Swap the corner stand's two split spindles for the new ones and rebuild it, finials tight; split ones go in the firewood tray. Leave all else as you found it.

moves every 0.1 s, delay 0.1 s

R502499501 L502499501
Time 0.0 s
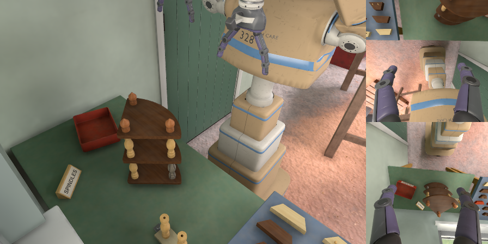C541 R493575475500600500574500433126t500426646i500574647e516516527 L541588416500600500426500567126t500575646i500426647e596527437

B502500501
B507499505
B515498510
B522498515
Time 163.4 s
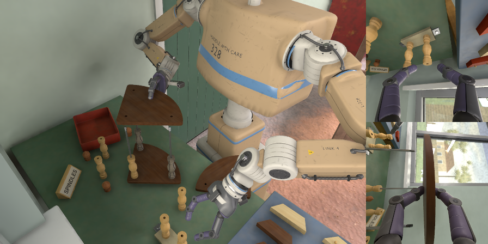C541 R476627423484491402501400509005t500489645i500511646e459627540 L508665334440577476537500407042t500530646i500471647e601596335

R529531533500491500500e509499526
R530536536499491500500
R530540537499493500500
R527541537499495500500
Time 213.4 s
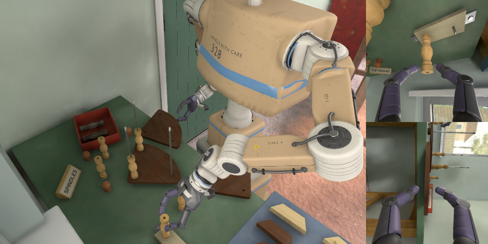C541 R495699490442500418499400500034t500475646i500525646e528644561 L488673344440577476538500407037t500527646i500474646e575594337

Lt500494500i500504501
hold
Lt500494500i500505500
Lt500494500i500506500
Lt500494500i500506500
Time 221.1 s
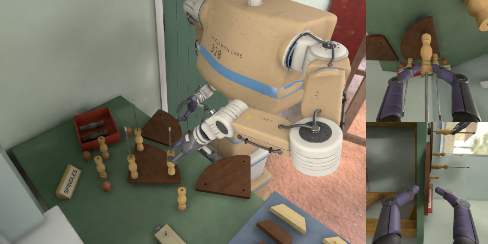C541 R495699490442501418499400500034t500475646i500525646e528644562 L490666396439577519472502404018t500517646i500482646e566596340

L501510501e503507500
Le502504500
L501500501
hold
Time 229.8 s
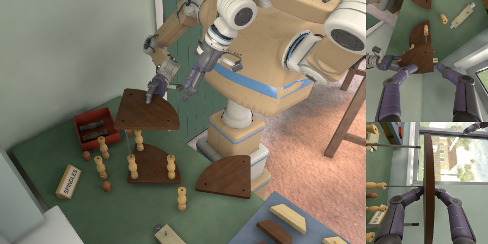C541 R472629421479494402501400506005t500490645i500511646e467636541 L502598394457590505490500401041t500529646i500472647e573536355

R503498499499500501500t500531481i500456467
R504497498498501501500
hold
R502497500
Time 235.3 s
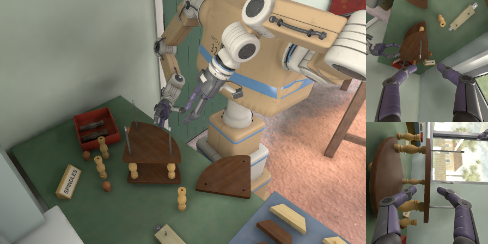C541 R474666436481499402501400500042t500471646i500529646e477639552 L504619387450587504493500400043t500530646i500471647e574550345

R476498517505499505500 L506556479500498506500e508544478
R465499510506500506500 L506556479500498506500e512549480
R453499506508500509500 L506557479501498507500e521554481
R446499505509499511500 L506556480501498507500
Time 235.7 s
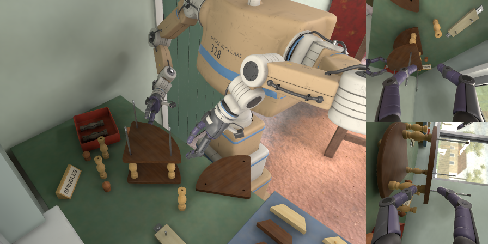C541 R460666441482507402511401491042t500471646i500529646e469630556 L506643378443582503495500400043t500530646i500471647e579570336

R441499505510499511500 L506554480500498506500
R441499506510499511500 L505549481500498506500
R441499506510499511500 L504537485500498505500
R442498505510499511500 L503524489
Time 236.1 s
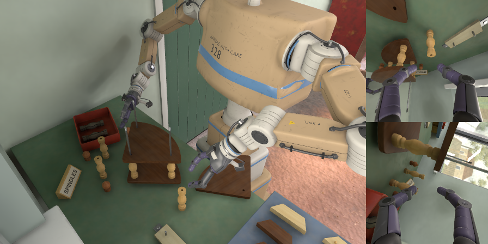C541 R434667443481517403527406478042t500471646i500529646e461621556 L508664370437578501498500400043t500530646i500471647e592590334

R447498503511498512500 L502511494500500502500
R453499499512497513500
R465498492515496515500
R477498484518494518500e481482477 L500498501
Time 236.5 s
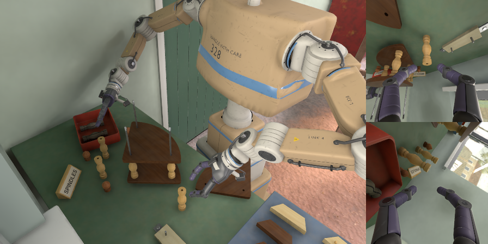C541 R414667442481530407546419464042t500471646i500529646e455616549 L508667368436577501499500400043t500530646i500471647e594593334

R492498475520491521500e480481472
R504497468523489523500
R517497459526486525500
R527496453528482526500
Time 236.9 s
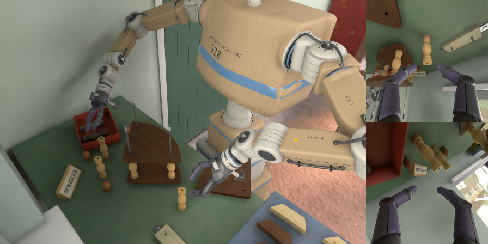C541 R414667429482553417575453454042t500470646i500529646e447608536 L508667369436577501499500400043t500530646i500471647e594593334

R530497453527480524500
R529497457525480521500
R523497467520484515500
R516497479514489509500
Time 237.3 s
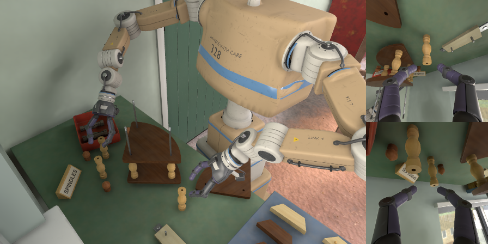C541 R426667412482573434595494468042t500470646i500529646e444599511 L508668368436577501498500400043t500530646i500471647e594593334

R508498490507494505500
hold
hold
hold
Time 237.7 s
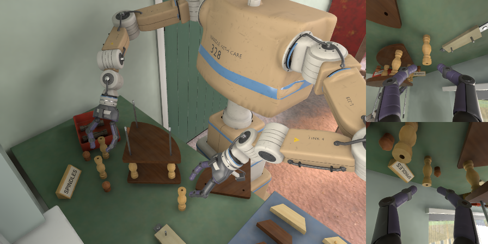C541 R427667409482576438596500473042t500470646i500529646e445597506 L508667368436577501498500400043t500530646i500471647e594593334

hold
hold
R500505497t500502500i500496499
R499511492500500499500t500512497i500482495e505504484
R498513489t500505499i500492498
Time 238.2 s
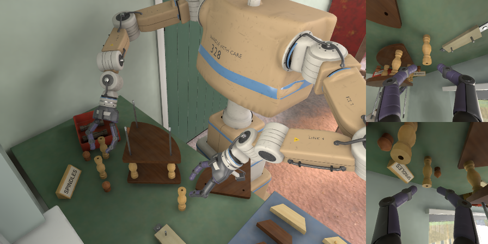C541 R427670407483577438596500473035t500474645i500525645e446598503 L508667368436577501498500400043t500530646i500471647e594593334

R497512490t500514496i500480494
R498512491t500495502i500508503
R499509493t500494502
R500504497
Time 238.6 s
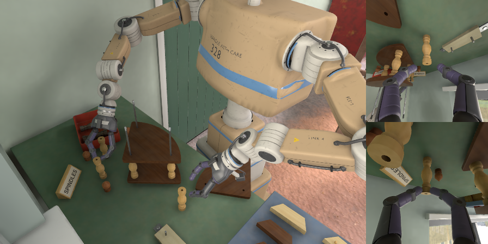C541 R426676402483577438596499473031t500475645i500523646e448601497 L508667368436577501498500400043t500530646i500471647e594592334

R500500500
hold
hold
hold
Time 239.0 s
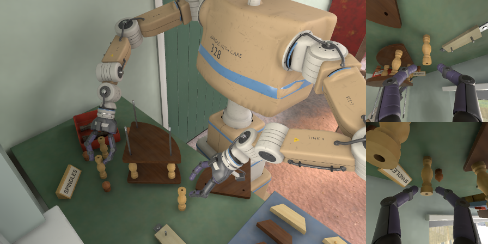C541 R426676402483577438596500473036t500473646i500526647e449601497 L508667368436577501498500400043t500530646i500471647e594592334

hold
hold
hold
hold
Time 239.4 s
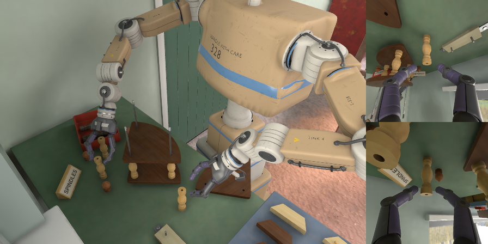C541 R426676402483577438596500473036t500473646i500526647e449601497 L508667368436577501498500400043t500530646i500471647e594592334

hold
Rt500504500i500495500
R500499502
Rt500505500i500495500
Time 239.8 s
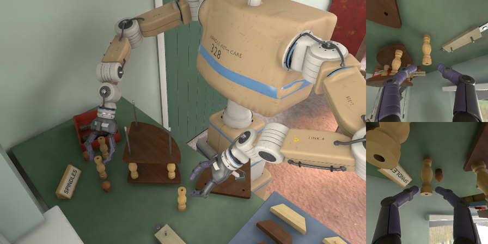C541 R426676402483577438596500473031t500476646i500523647e449601497 L508667368436577501498500400043t500530646i500471647e594592334

R501498502t500504500i500495500
R501498502t500504500i500495500
Rt500504500i500495500
Rt500502500i500498500
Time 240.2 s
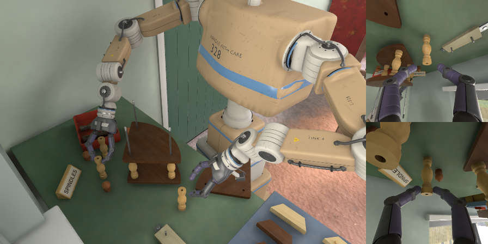C541 R426676402483577438596500473021t500481646i500518647e448601497 L508667368436577501498500400043t500530646i500471647e594592334

Rt500506498i500490497
Rt500513495i500480492
Rt500519492i500472486
hold
Rt500520492i500473487
hold
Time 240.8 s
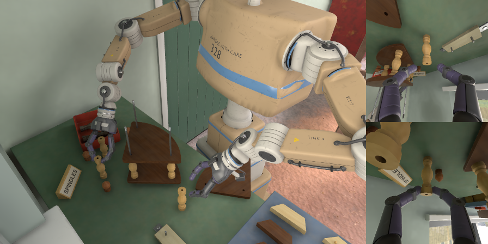C541 R426676402483577438596500473018t500482646i500516646e448601497 L508667368436577501498500400043t500530646i500471647e594592334

R501497501
R501495501
R500489502
R500483502
R501486501
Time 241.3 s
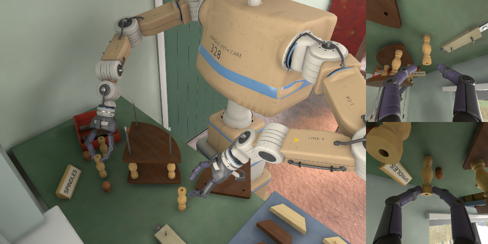C541 R426672402483577438596500473018t500482646i500517646e448599498 L508667368436577501498500400043t500530646i500471647e594592334

R501493501
hold
hold
R502488501
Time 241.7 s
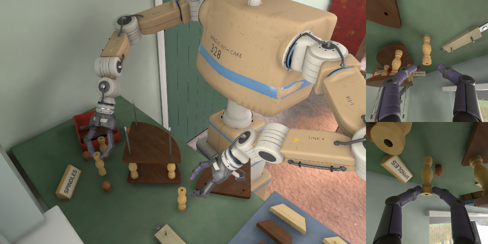C541 R426671402483577438596500473018t500482646i500517646e447598498 L508667368436577501498500400043t500530646i500471647e594592334

R505476501500501500500
R509462500500502500500
R514453500501502500500
R516446499501503500500
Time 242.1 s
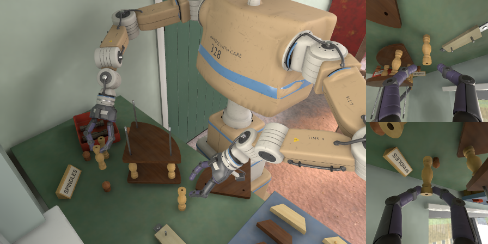C541 R429656402482577439596500471018t500482646i500517646e446590499 L508667368436577501498500400043t500530646i500471647e594592334

R516443498500503500500e500466495
R517442498500503500500e503464492
R517443498501503500500e506466492
R518444498501503500500e509466488
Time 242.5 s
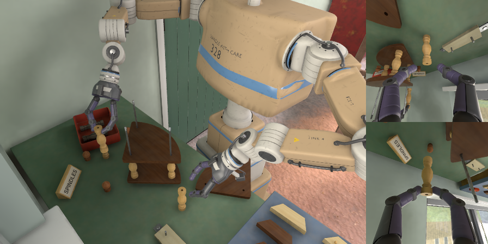C541 R436633401478577440594500467018t500482646i500517646e447576497 L508667368436577501498500400043t500530646i500471647e594593334

R520444498500503500500e511465488
R525446497500503500500
R531449496500503499500
R533459496e520465486
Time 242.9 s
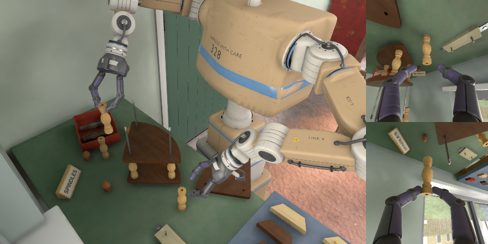C541 R446610399476577440593500462018t500482646i500517646e452561492 L508667368436577501498500400043t500530646i500471647e594593334

R531467496500502500500e522464489
R523479498e517474492
R515489500500501500500e511486494
R506500501
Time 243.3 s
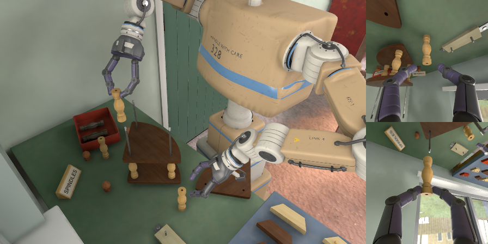C541 R457601397474577441592500460018t500482646i500517646e459550490 L508667368436577501498500400043t500530646i500471647e594593334

R502507501
hold
R500501502500500500500
hold
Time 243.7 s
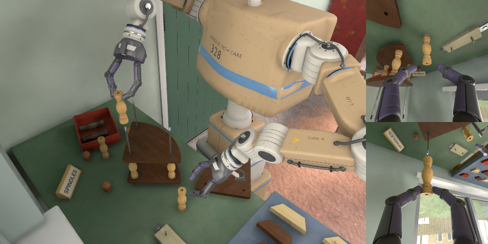C541 R457603397474577441592500460018t500482646i500517646e459551489 L508667368436577501498500400043t500530646i500471647e594593334

R501499502
R501500502
R501505503
R500511504499501501500
R500512503
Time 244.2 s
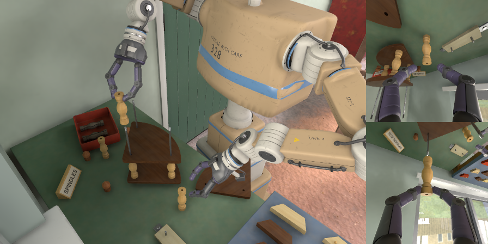C541 R457606398474576441591501460018t500482646i500517646e458552489 L508667368436577501498500400043t500530646i500471647e594593334

R501509503
R501505502
R501504502
hold
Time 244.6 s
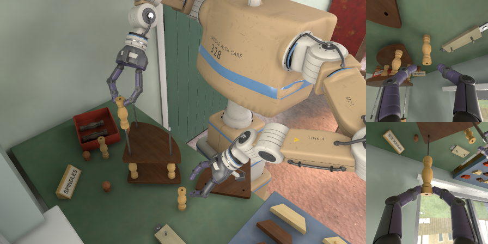C541 R457609398473576441591501459018t500482646i500517646e457554489 L508667368436577501498500400043t500530646i500471647e594593334

hold
R500499502
hold
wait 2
R501510502
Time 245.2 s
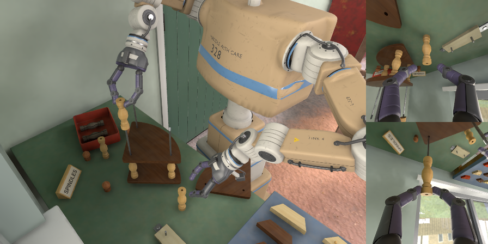C541 R457609398473576441591501459018t500482646i500517646e457555489 L508667368436577501498500400043t500530646i500471647e594593334

R501522502
R500531502
R500534502
R500536502
